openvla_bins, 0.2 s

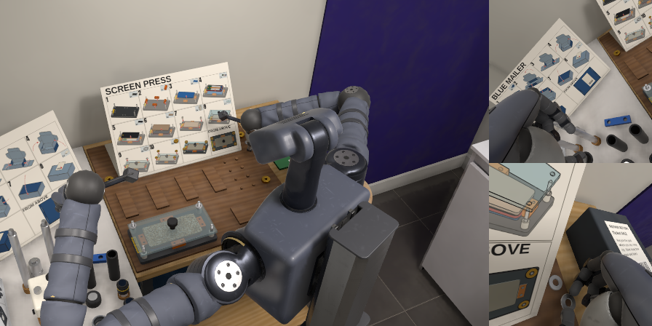R 29 -57 1954, -7 73 68, 33 -63 70, 7, tips 18 30 107, 18 62 108, 7 44 69, -10 40 61, -21 39 56. L -358 124 1278, -7 73 68, 54 60 -59, 14, tips 15 -27 124, 15 -67 125, 6 -43 74, -10 -40 66, -21 -39 60. Base. Camera 1311, 7 -73 -68

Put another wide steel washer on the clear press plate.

122 122 108 129 118 118 0 128 128 128 128 128 128 128 128 127 128 128 126 128 128 128 128 128 128 128 128 128 36 128 128 128 128 128 128 128 128 128 128 128 128 128 128 128 128 128 128
